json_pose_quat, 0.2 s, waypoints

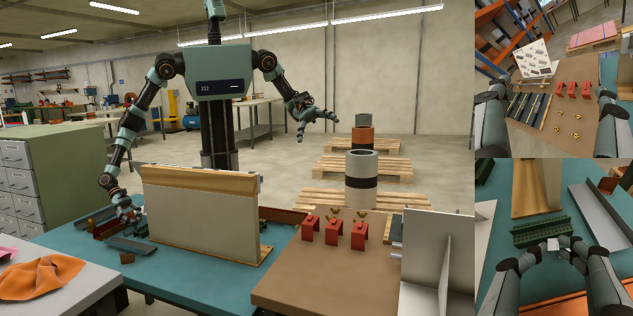R 258 -448 51, 60 48 -64, 63 -78 0, 13, tips 0 -16 145, 12 14 147, -12 14 147. L 536 286 426, 91 -14 -39, -34 -78 -52, 126, tips 0 75 145, 12 -74 147, -12 -74 147. Base. Camera 1632 -235 614, -96 18 -23, 20 98 -6
{"right": {"position": [0.258, -0.448, 0.051], "rotation": [0.141, -0.855, -0.300, -0.398], "gripper": 0.013, "thumb": [0.000, -0.016, 0.145], "index": [0.012, 0.014, 0.147], "middle": [-0.012, 0.014, 0.147]}, "left": {"position": [0.536, 0.286, 0.426], "rotation": [0.121, -0.776, 0.305, -0.539], "gripper": 0.126, "thumb": [0.000, 0.075, 0.145], "index": [0.012, -0.074, 0.147], "middle": [-0.012, -0.074, 0.147]}, "base": [0.000, 0.000, 0.000]}

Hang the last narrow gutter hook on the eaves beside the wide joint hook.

{"right": {"position": [0.258, -0.448, 0.071], "gripper": 0.000, "thumb": [0.000, -0.009, 0.142], "index": [0.012, 0.008, 0.145], "middle": [-0.012, 0.008, 0.145]}, "left": {"position": [0.536, 0.286, 0.427], "rotation": [0.122, -0.775, 0.305, -0.539]}, "base": [0.000, -0.001, 0.000]}
